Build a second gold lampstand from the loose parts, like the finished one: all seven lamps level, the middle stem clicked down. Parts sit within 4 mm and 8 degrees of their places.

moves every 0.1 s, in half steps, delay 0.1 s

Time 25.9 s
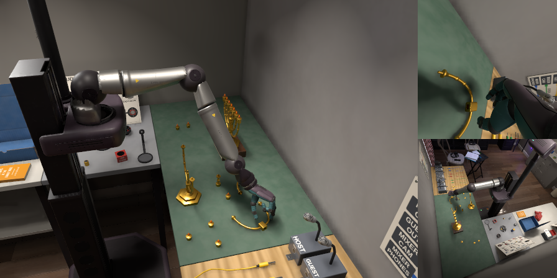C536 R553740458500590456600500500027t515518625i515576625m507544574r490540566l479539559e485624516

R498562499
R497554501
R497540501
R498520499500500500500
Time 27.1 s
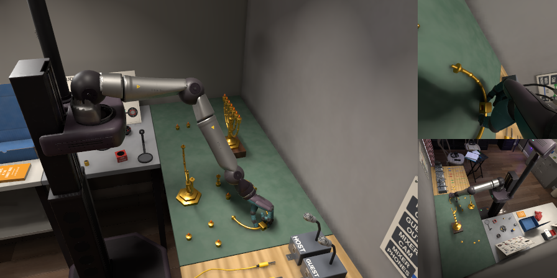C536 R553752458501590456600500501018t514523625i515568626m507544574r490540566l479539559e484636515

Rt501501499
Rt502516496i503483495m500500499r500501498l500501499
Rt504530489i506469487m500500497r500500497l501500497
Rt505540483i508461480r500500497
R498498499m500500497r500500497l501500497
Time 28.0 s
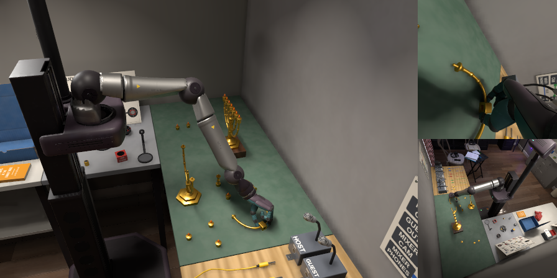C536 R553751458501590456600500501012t515527624i515565625m507544568r490540561l479539555e484636515

R498484499m500500497r500501497l500501498
R498482499
R498476499m500500497l500501498
R498470499m500501498r499501499
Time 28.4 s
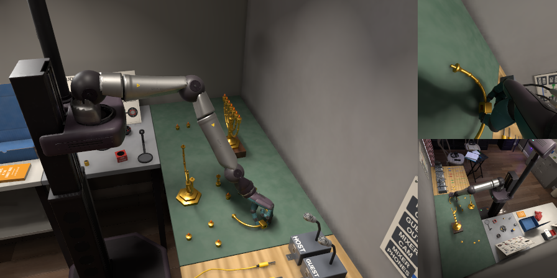C536 R553749458501590456600499501012t515527624i515565625m507544565r490541558l479540553e484634516

R500466500
R499466502
R497476501502500501500t504538483m500500499r500501499l500501499
hold
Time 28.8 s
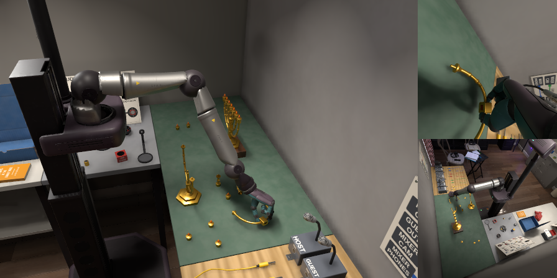C536 R553744458501590456600499501013t515527624i515565625m507545563r490541557l478541552e485629516

hold
hold
hold
R498490499
R496484500502498501500
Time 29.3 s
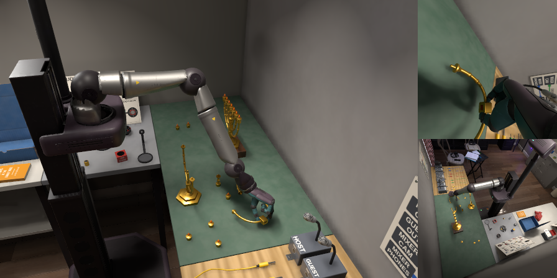C536 R553743458500590457600500501013t515527624i515565625m507545563r490542556l478542551e485627515

R489470503507494504500
R483460507512490508500
R473450513519484512500
R465442520523480516500
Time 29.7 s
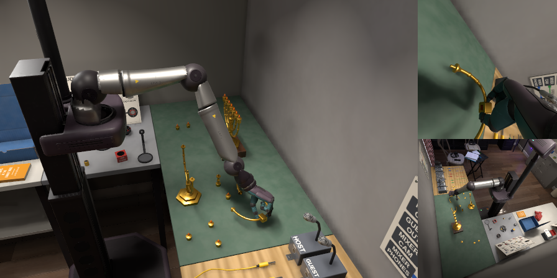C536 R551740458500591459600502503013t515527624i515565625m507545563r490542556l478542551e486619511

R459440528528476519500
R454440533529472522500
R449444537530470524500
R449448539530468524500
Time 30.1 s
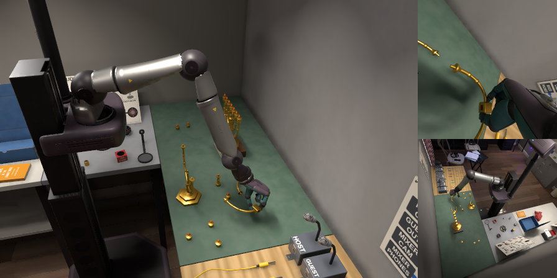C536 R545731463494596472598511516013t515527624i515565625m507545563r490542556l478542551e486599488

R449452539529470526500
R449454539527470525500
R446456540527470527500
R442458542526470529500e429548371
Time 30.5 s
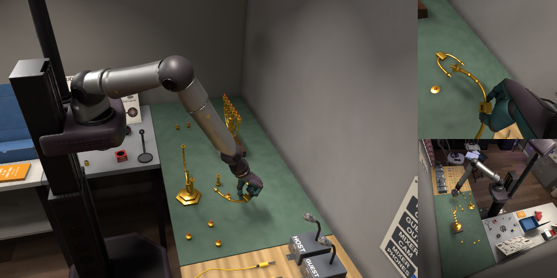C536 R535724470483597485591521536012t515527624i515565625m507545563r490542556l478542551e475593452

R441460544525470531500e446546412
R442462547524470532500e463542441
R440466548521470533500e475540458
R440466548520470535500
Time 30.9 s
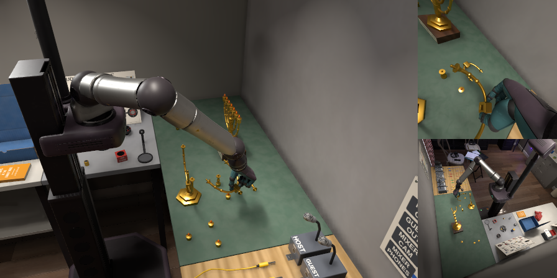C536 R525718477469595493579530554012t515527624i515565625m507545563r490542556l478542551e465600434

R437468548517470536500
R440468548517470538500
R439470549515470537500
R439470549512470538500
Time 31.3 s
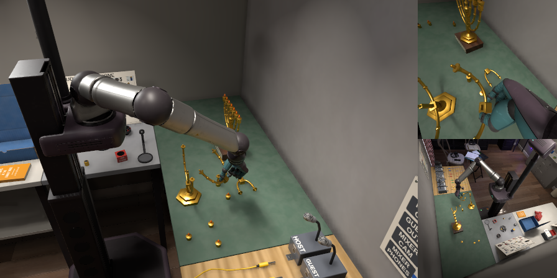C536 R515713485451587496561538569012t515527624i515565625m507545563r490542556l478542551e463604431

R439472549510472537500
R438476551509472539500
R437484548507472539500
R438490547505470539500
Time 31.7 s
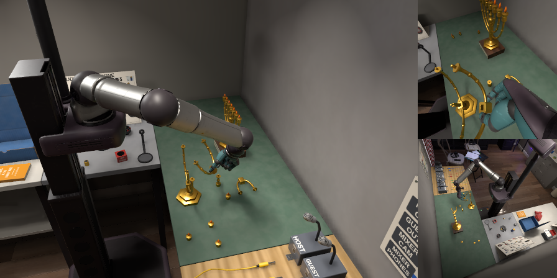C536 R504708493435575491540544581012t515527624i515565625m507545563r490542556l478542551e467607435

R437498540503470538500e537540542
R437504531503470538500
R439508518500470538500
R440510507499472538500
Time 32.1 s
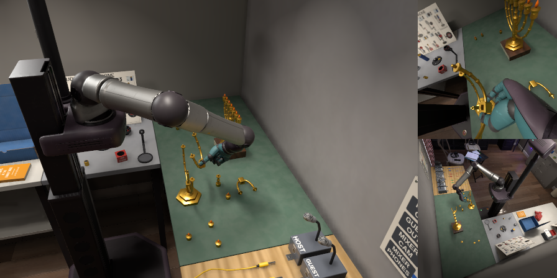C536 R493707499422560480515548587012t514527624i515565625m507545563r490542556l478542551e473613442

R445512501496474534500
R453512496496478529500
R462508494497482523500
R473506495498486517500
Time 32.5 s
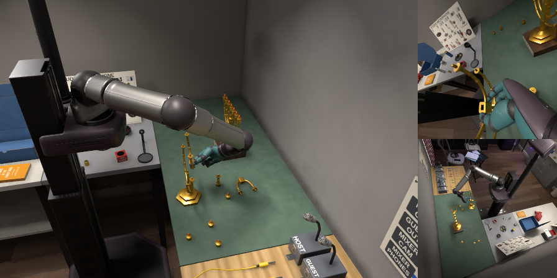C536 R484708499416543467492550586012t514527624i515565625m507545563r490542556l478542551e478619448

R483502498
hold
hold
hold
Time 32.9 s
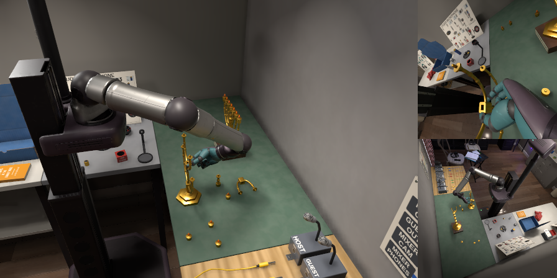C536 R480709499415536462483549585012t514527624i515565625m507545563r490542556l478542551e479622451

hold
hold
hold
R497500501
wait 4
R499502502497498501500
R499506502495498502500
R497510501
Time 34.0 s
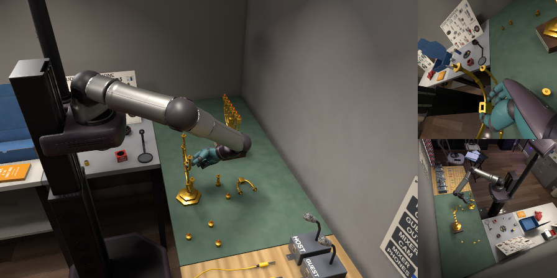C536 R480709499415536461482550585012t514527624i515565625m507545563r490542556l478542551e479622451

R498512499
R498512499
R498512499
R498512499
